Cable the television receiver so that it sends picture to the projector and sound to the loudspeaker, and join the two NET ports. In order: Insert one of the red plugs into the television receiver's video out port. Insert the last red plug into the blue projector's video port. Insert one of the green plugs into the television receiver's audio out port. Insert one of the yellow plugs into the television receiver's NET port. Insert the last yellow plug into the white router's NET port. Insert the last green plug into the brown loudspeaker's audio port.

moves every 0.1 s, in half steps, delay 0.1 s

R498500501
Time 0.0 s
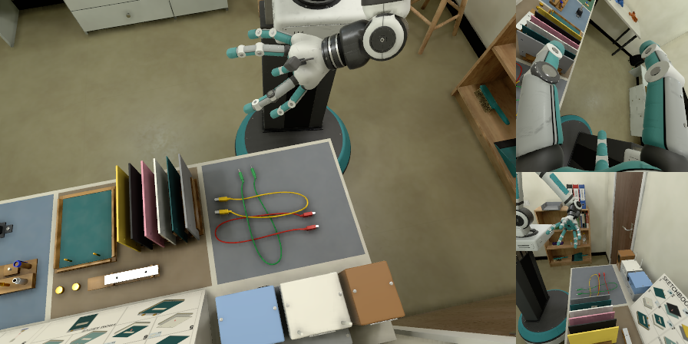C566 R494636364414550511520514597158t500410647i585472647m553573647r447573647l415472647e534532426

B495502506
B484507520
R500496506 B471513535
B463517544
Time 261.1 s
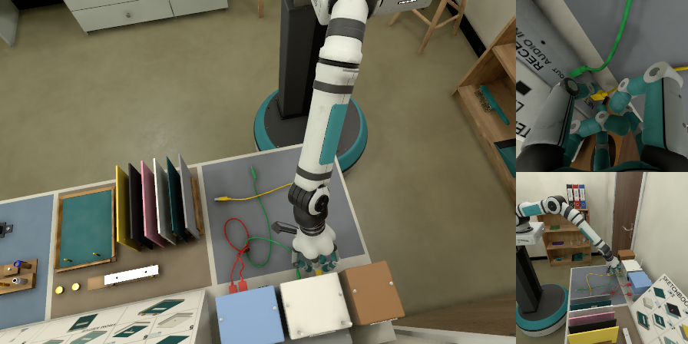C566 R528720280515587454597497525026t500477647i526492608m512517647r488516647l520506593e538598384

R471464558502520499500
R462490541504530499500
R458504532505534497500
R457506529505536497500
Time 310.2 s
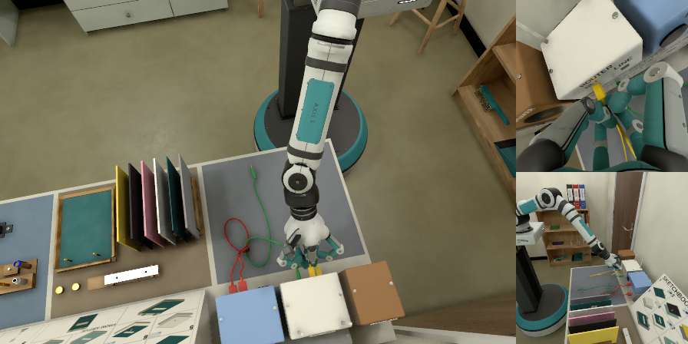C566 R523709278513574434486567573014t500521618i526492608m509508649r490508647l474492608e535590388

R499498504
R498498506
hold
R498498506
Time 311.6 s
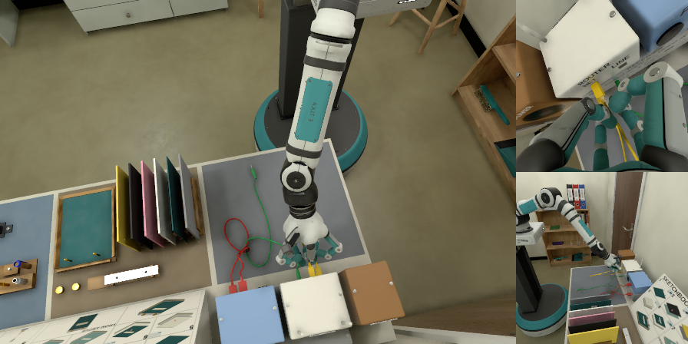C566 R522709279513574434486567573025t500521617i526492608m514514649r486515646l474492608e535589388

Rm503508499r498507500
hold
Rm501503498
hold
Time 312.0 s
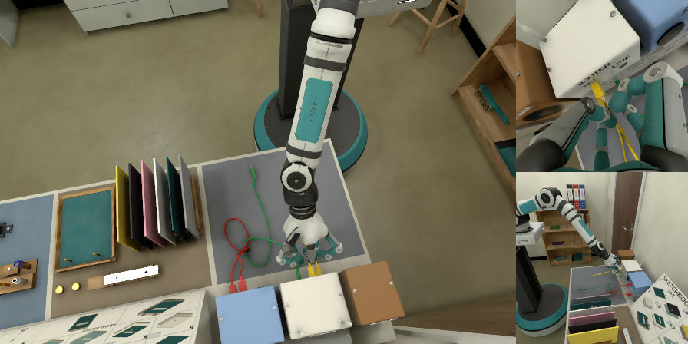C566 R522709278513574434486567573036t500521618i526492608m517523647r483522646l474492608e535589388

hold
R500472506
R498446514
R493432540
R489438561502502501500
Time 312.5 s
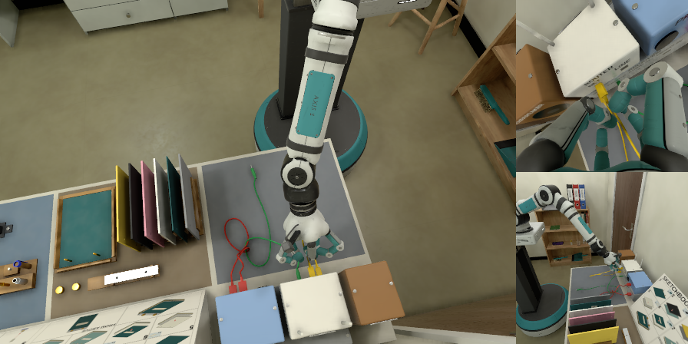C566 R522701281513574434486567573036t500521618i526492608m517523647r483523646l474492608e535581393

R486460558504516499500
R485488546509528498500
R488506536511534497500
R487508532511536499500
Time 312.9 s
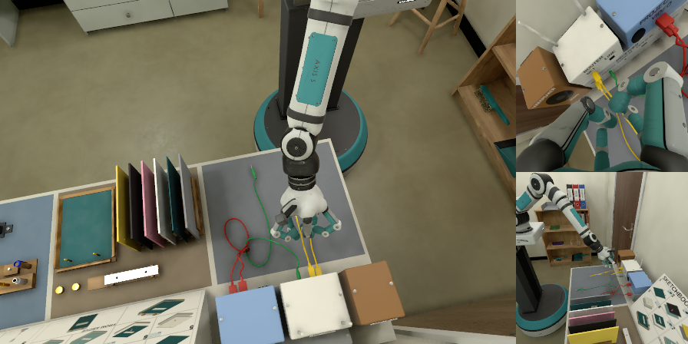C566 R518695292504577436498564577036t500521618i526492608m517523647r483523646l474492608e537571398

R485510533510536501500
R485508533508536500500
R487510534506536500500
R485512533506536502500
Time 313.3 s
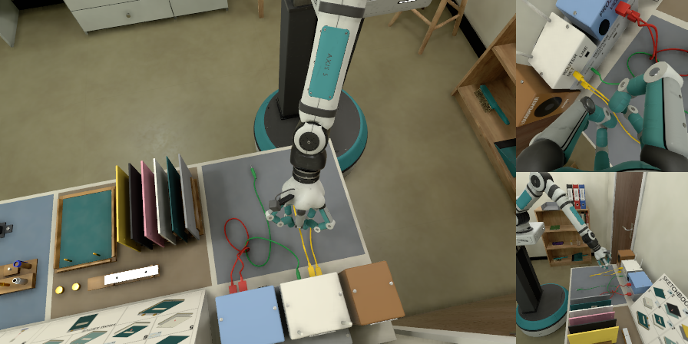C566 R514697299488581443520558579036t500521618i526492608m517523647r483523646l474492608e540569399

R485512533503536503500
R487510534501536504500
R485510533499536504500
R485510533499538504500
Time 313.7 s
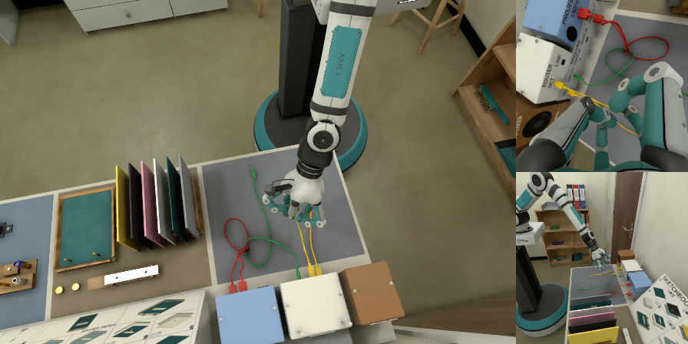C566 R511700306471582450540557572036t500521618i526492608m517523647r483523646l474492608e543569399

R485510533498538506500
R485512533500536506500
R483512533501536504500
R483510531499536502500
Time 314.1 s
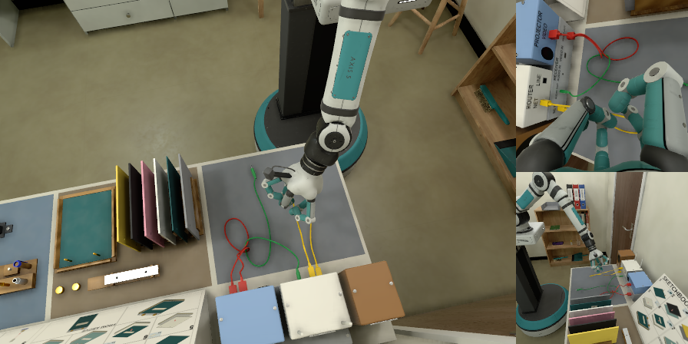C566 R506702313456580460556559557036t500521618i526492608m517523647r483523646l474492608e546570397

R486510529500536500500
R486508529500538500500
R484508527499538502500
R484510527499536502500
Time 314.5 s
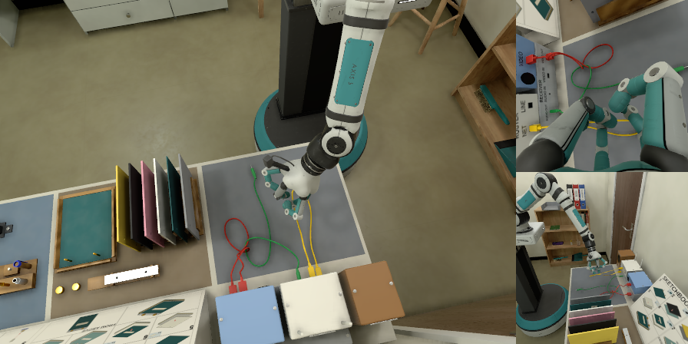C566 R503705319446580474570560539036t500521618i526492608m517523647r483523646l474492608e547573395

R486510527499536502500
R487508525500536500500
R487508525500536500500
R485506525499538502500
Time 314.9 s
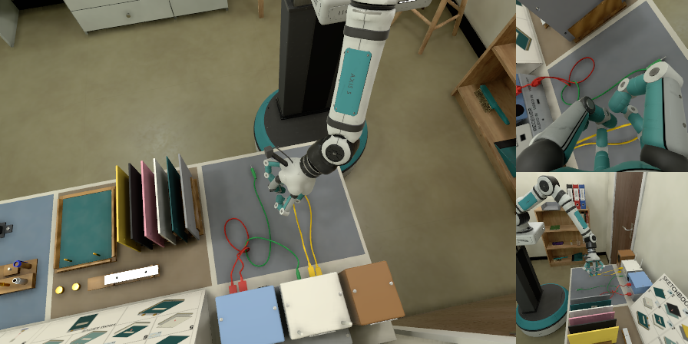C566 R500707325441580488577560521036t500521618i526492608m517523647r483523646l474492608e547576393

R485508525499538502500
R485506523498536499500
R485506523498536499500
R485506523498536499500
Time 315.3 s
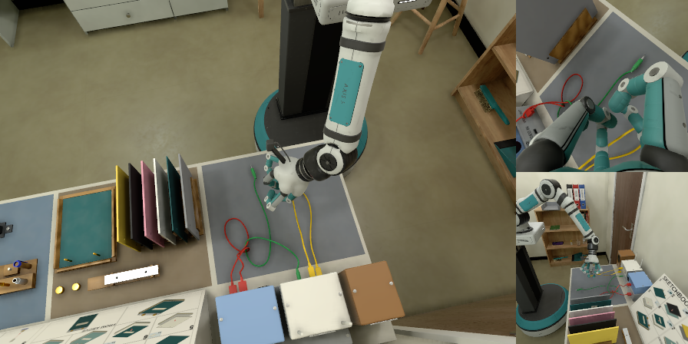C566 R496709331440579506579561495036t500521618i526492608m517523647r483523646l474492608e545581390

R485508523498536499500
R486508521498536499500
R488506520498536499500
R488506522496536499500
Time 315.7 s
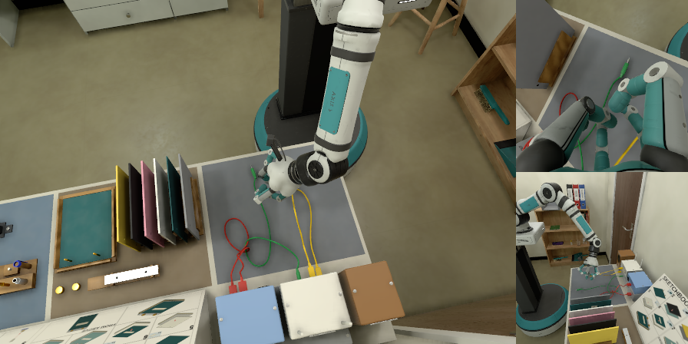C566 R493711336444580522575560472036t500521618i526492608m517523647r483523646l474492608e542585388

R486504521496536499500
R486506521498536499500
R486506519498538499500
R486504519498538499500
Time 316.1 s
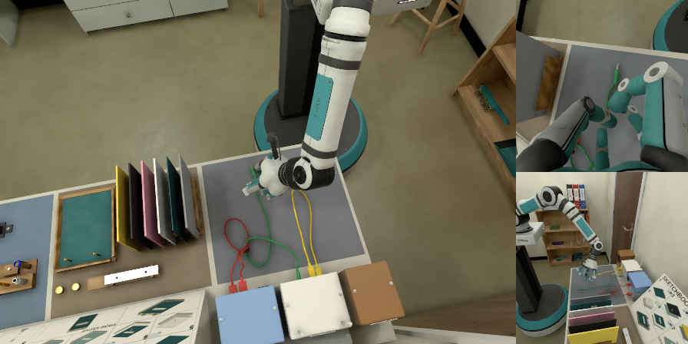C566 R490713340452581535564559451036t500521618i526492608m517523647r483523646l474492608e537590387

R488504520499536498500
R488506522499536498500
R488506522498536499500
R486504519500536500500
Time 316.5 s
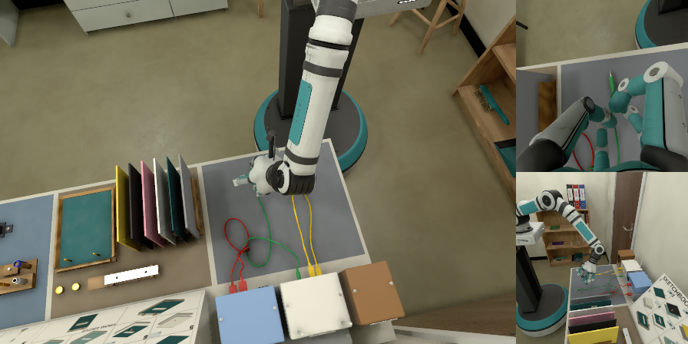C566 R488714345465582546548558434036t500521618i526492608m517523647r483523646l474492608e532594387

R489506518501534498500
R489510516499532498500
R492522512499522498500
R497532510500512500500
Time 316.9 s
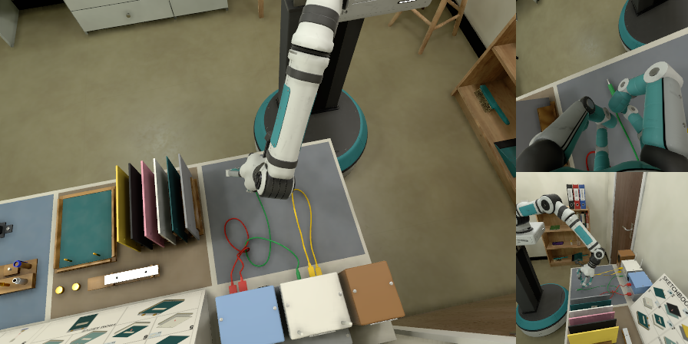C566 R486717348478582553531557424036t500521618i526492608m517523647r483523646l474492608e527599387

R501522504
hold
R501498502500500500500
hold
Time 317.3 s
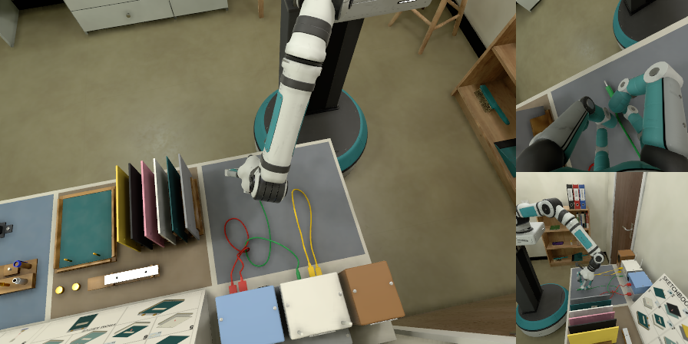C566 R486721349480582554528557423036t500521618i526492608m517523647r483523646l474492608e527602387

Rm495493500r505494500
hold
hold
Rr502497500
Rm499499500
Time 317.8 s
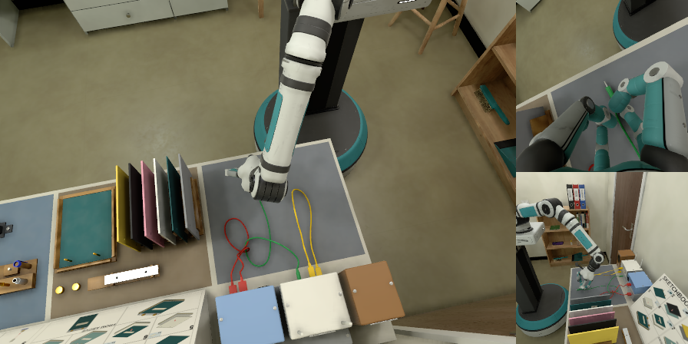C566 R486721349480582554528557423026t500521618i526492608m512516647r488517646l474492608e527602387

hold
hold
hold
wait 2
R505516505500504500500t500500499
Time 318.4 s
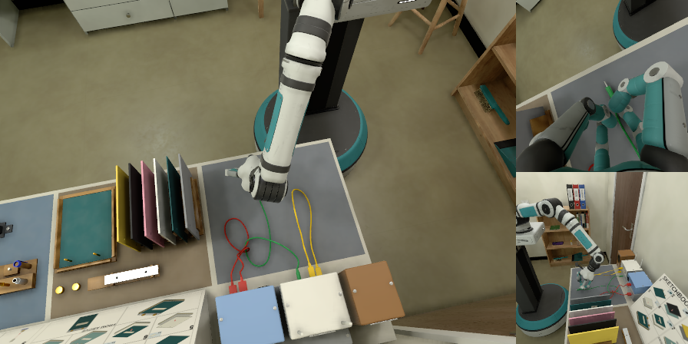C566 R486721349480582554528557423025t500521618i526492608m512516647r488516647l474492608e527602387

R508532508500508500500t500499500
R507534506
R503526503t500500501
R501514502
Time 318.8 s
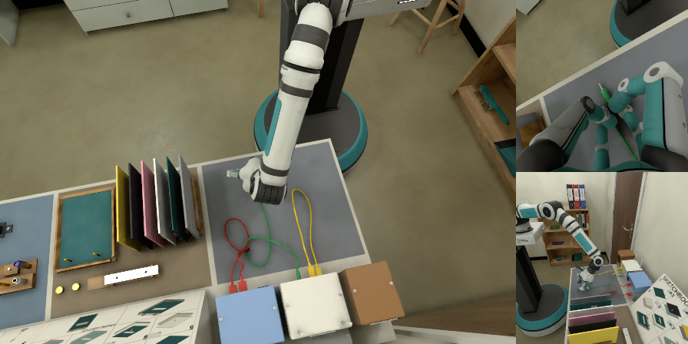C566 R487726350482582555525558422025t500521618i526492608m512516647r488516647l474492608e526607386

Rt500501498
hold
Rm500501500
Rm496496500r503496500
Rt500500501
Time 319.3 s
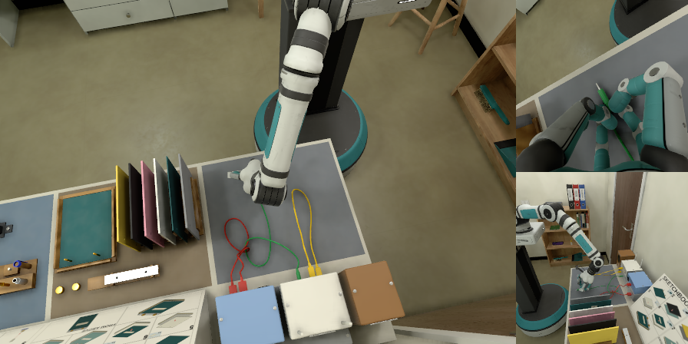C566 R487728350482582555525557422025t500522616i526492608m512516647r488516647l474492608e526608386

Rm497496500r503496500
Rt500499502m496494498r504495499
Rm496494498
Rt500500498m495495498r505496499
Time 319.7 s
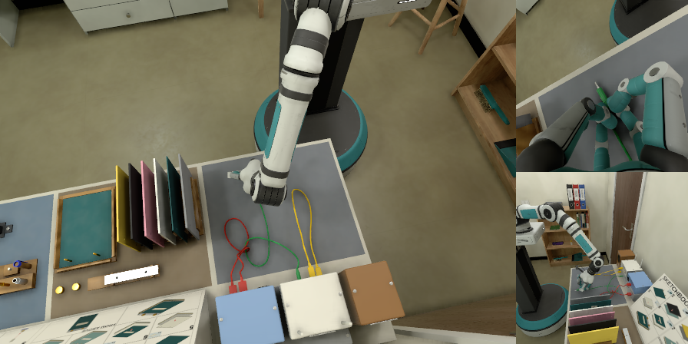C566 R487728350482582555525557422017t500521618i526492608m509511647r491511647l474492608e526608386

Rm494495497r506495498
Rm493496497r507495497
Rr506497497
hold
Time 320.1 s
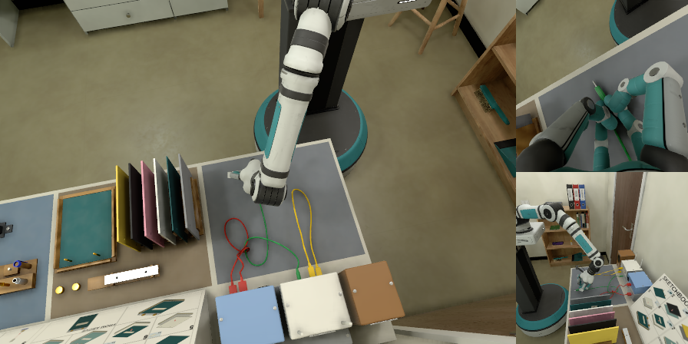C566 R487728350482582555525557422013t500521615i526492608m508507646r492508647l474492608e526608386

hold
R501480502
R501464502
R501458502
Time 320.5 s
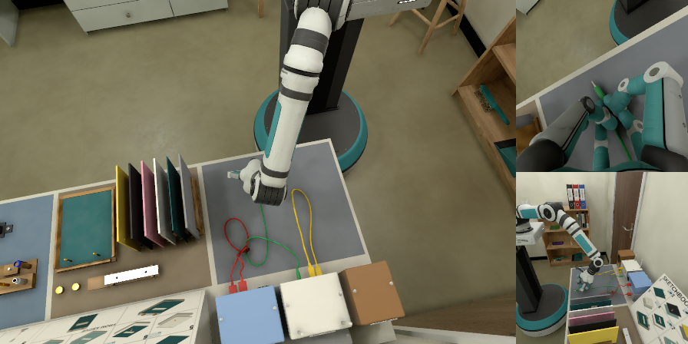C566 R487726350482582555525557422012t500521615i526492608m508506646r492508647l474492608e526605386

R499462502
R500476500
hold
hold
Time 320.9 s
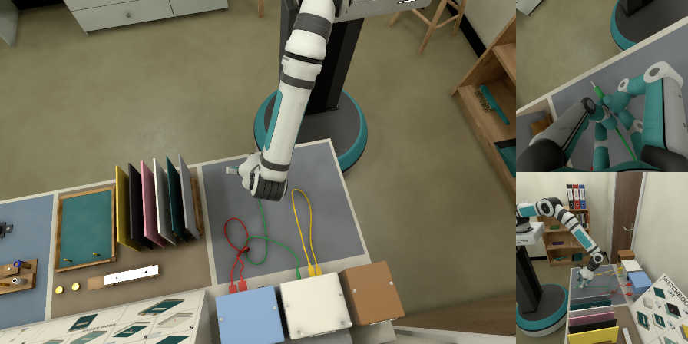C566 R487720350482582555526557422012t500521615i526492608m508506646r492508647l474492608e527601387

R501498502
R502496501498502499500
R506496493496512499500
R511496484492522500500
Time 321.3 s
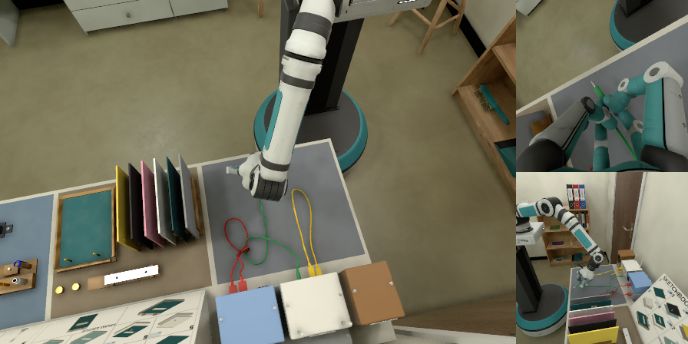C566 R487720349484583554523556420012t500521615i526492608m508506646r492508647l474492608e526601387

R514496479490528499500
R517494478488530499500
R517494478488532499500
R517494478488532499500
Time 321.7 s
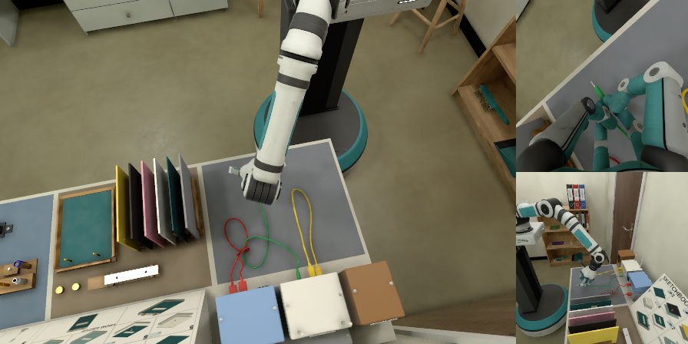C566 R491719344497587549504549413012t500521616i526492608m508506646r492508647l474492608e525602387

R517496478488532499500
R518494478490532499500
R520492481492534500500
R519492483494534500500
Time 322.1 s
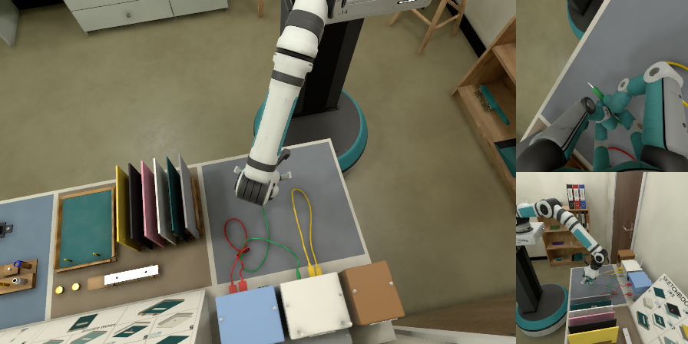C566 R495718339507590543485543411012t500521615i526492608m508506646r492508647l474492608e524602388

R519490483496534501500
R519490483496534501500
R519490483498534501500
R519490484498534501500
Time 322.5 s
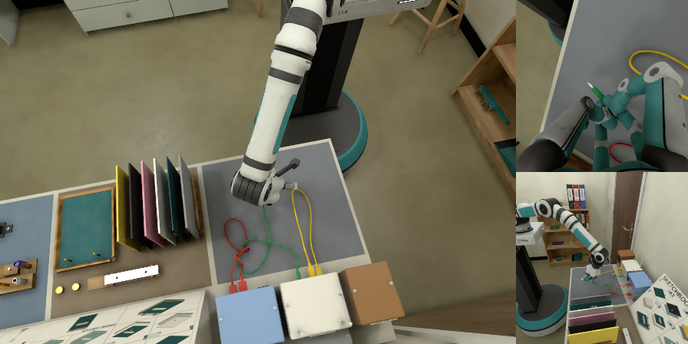C566 R500717334518592536458540418012t500521615i526492608m507506646r492508647l474492608e523602388

R521490485498532501500
R521490483498534499500
R521490483496534499500
R519490484496534499500
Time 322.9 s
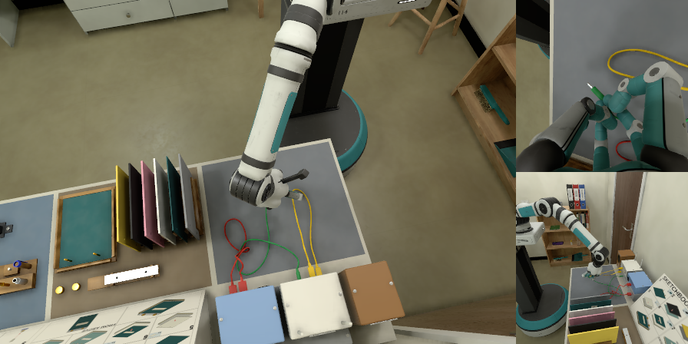C566 R505715329526592529439539431012t500521615i526492608m507506646r492508647l474492608e523600389

R519490484499534498500
R520490487501534496500
R520490487502532494500
R520492489502532494500
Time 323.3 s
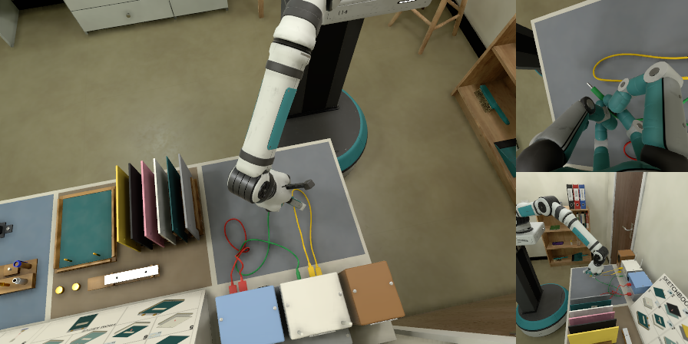C566 R509713325535591521424541449012t500521615i526492608m507506646r492508647l474492608e523599389

R520492489502534492500
R520490489502534492500
R520490489502532492500
R522490487502532492500
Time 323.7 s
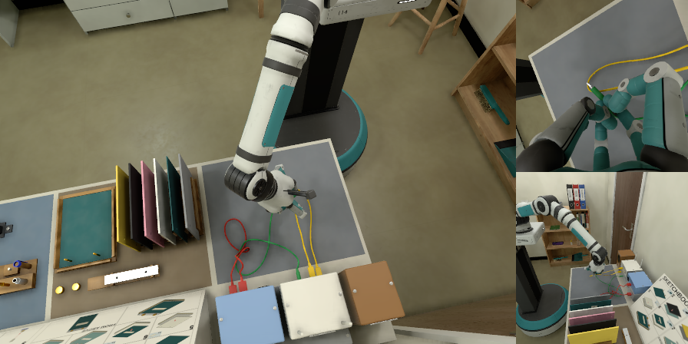C566 R514712322544589513416546471012t500521616i526492608m507506646r492508647l474492608e522598390

R522490489502532492500
R520490489502534492500
R522494489502534492500
R524494490500532492500
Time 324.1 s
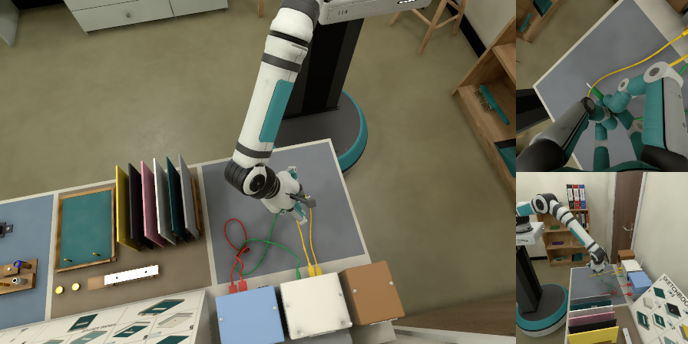C566 R519710319551586503414551494012t500521615i526492608m507506646r492508647l474492608e522595391

R523494492500532494500
R524498494500534494500
R529500493497534495500
R529500493497534495500
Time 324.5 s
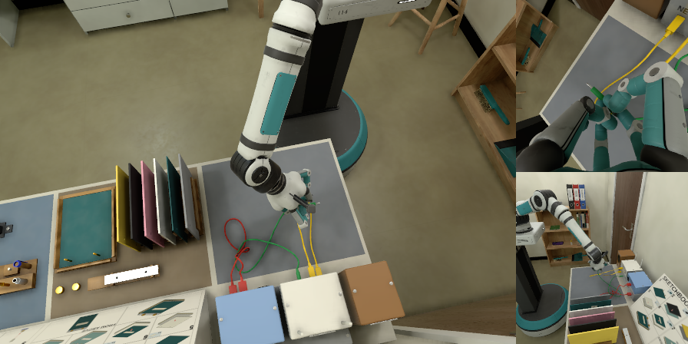C566 R524710316554583488418555516012t500521615i526492608m507506646r492508647l474492608e523590393

R528500495497532495500
R528502495495532495500
R529502493495534495500
R528502495498534493500
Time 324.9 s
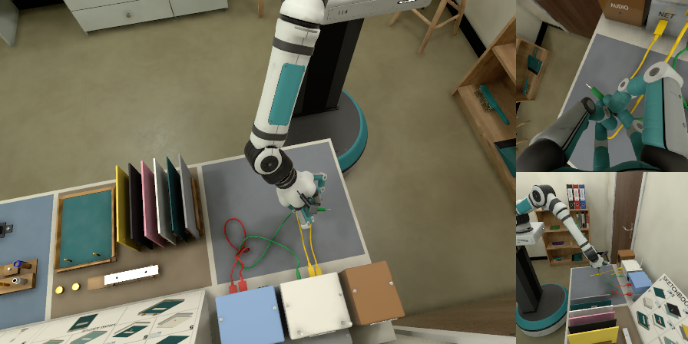C566 R530711314552581473427559535012t500521615i526492608m507505646r492508647l474492608e526585394

R528502495498534493500
R529504493497534495500
R529504492499532498500
R528506489499532498500
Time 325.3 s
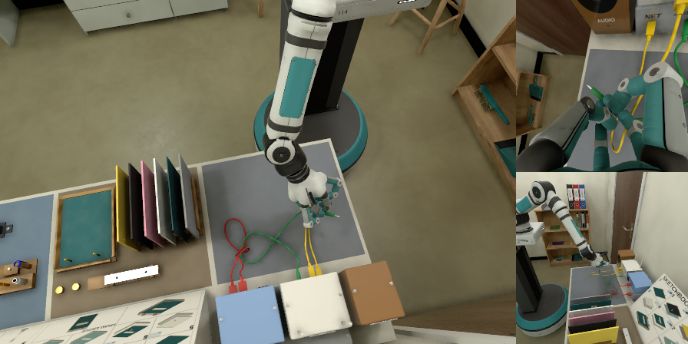C566 R536712312548578460439562549012t500521615i526492608m507505646r492508647l474492608e529582395

R527510487501534498500
R523512484500534500500
R524514480500534500500
R524514480502534501500
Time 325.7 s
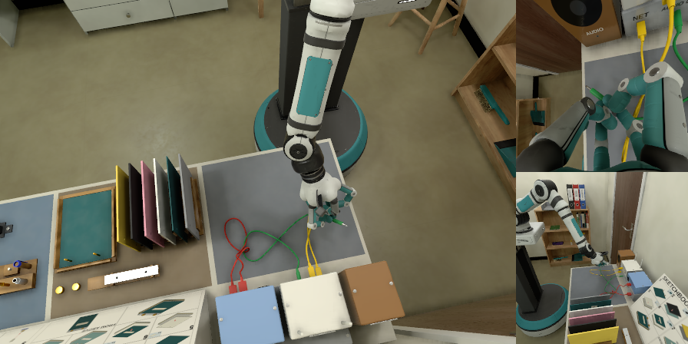C566 R542715308535578449457562565011t500521616i526492608m507504645r492509647l474492608e536580393

R522514479501534502500
R521516477502534501500t500500499
R519516470505530497500
R515512461506524493500t500500501
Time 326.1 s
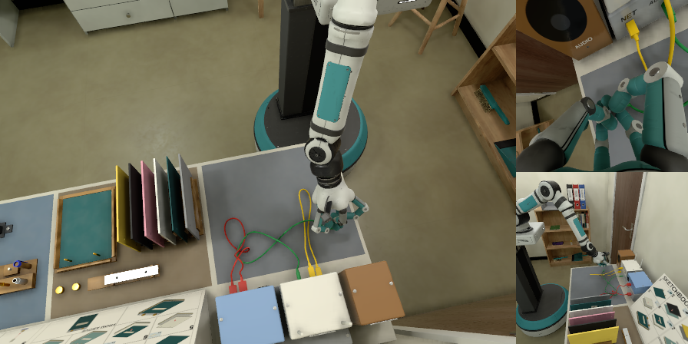C566 R546719302522580444474560576010t500521615i526492608m505504644r493508647l474492608e543582390

R508508457505520491500
R505508458505516491500t500500502
R502506461505512491500t500500502
R503504466504508493500
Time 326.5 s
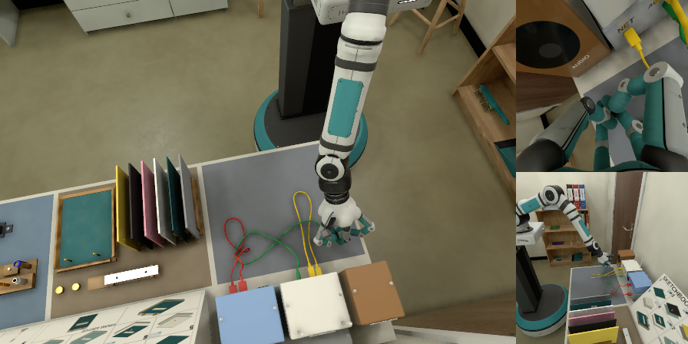C566 R548721293520581444487558580010t500521617i526492608m505504644r493508647l474492608e545587387

R501500480503504497500
R499498496501502498500t500500498
hold
hold
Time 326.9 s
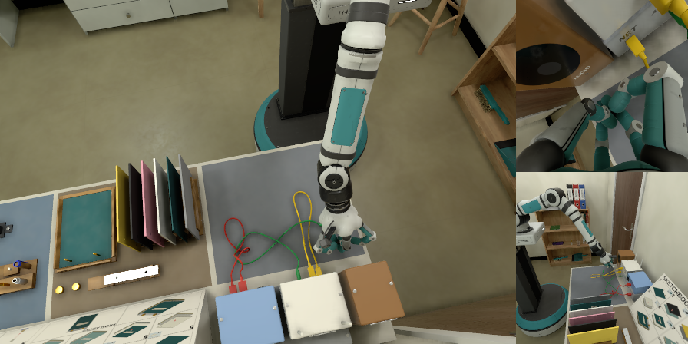C566 R548722289521581445491557581010t500521616i526492608m505504644r493508647l474492608e545590386

Rm502505501r497505500
hold
Rt500500501m502505501
Rm502505500r497504500
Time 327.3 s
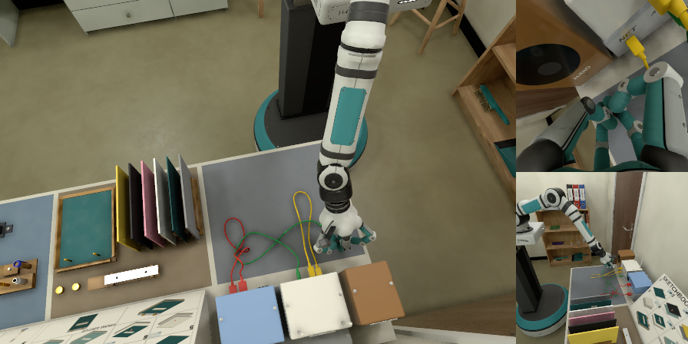C566 R548722289521581445491557581016t500521616i526492608m507508645r491513646l474492608e545590386

Rt500500502m503505500r497504500
Rr497504500
Rm504505501r496505500
Rt500500498m504506501
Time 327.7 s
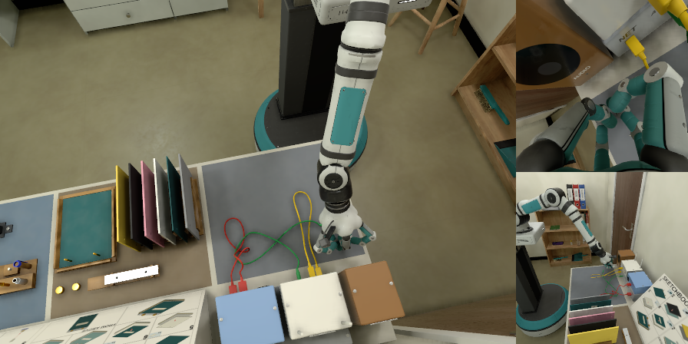C566 R548722289521581445491557581023t500521618i526492608m510513645r488517646l474492608e545590386

Rm504506501
Rt500500498m503505501
Rm502503501
hold
Rt500500503
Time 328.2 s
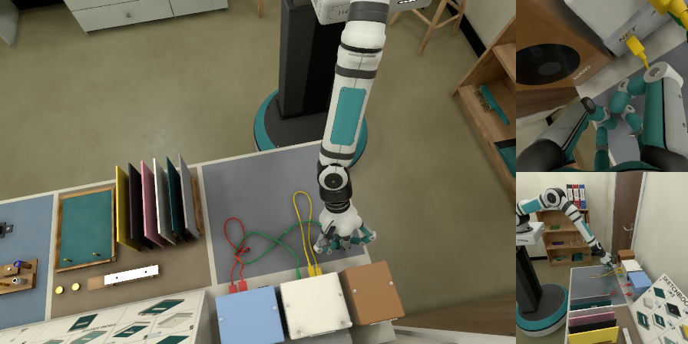C566 R548722289521581445491557581031t500521615i526492608m514519646r486520646l474492608e545590386

R498498506499492502500
R497498510499482502500
R492496512499476502500
R489496516501470504500
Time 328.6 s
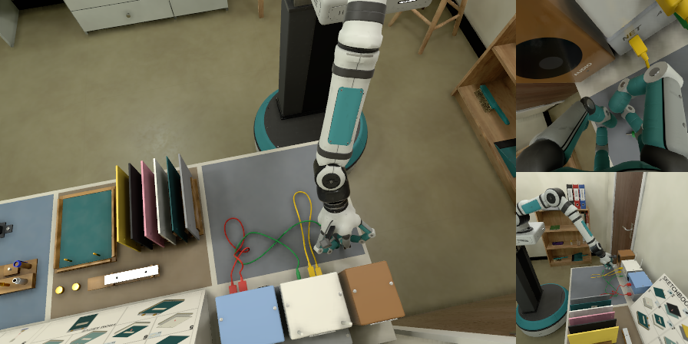C566 R547722291526581448481557580031t500521618i526492608m514520647r486520646l474492608e543590386

R491496516500466506500
R491498518499466504500
R491498518499466504500
R491498516501466504500
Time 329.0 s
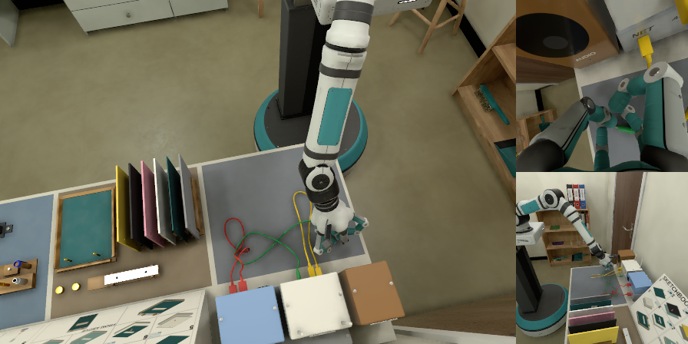C566 R545721295535582455459556572031t500521618i526492608m514520647r486520646l474492608e539592386

R491496516501466504500
R491496518501466504500
R491496518498468506500
R491498516498468506500
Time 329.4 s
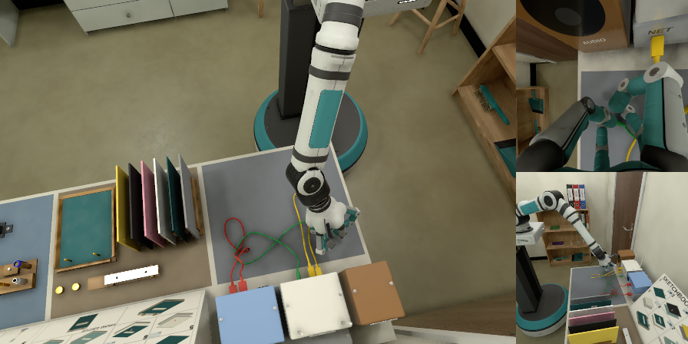C566 R544721298542584465442554560031t500521618i526492608m514520647r486520646l474492608e536593386

R491498516501466504500
R491496516501466504500
R493496517501466504500
R494496515499466504500
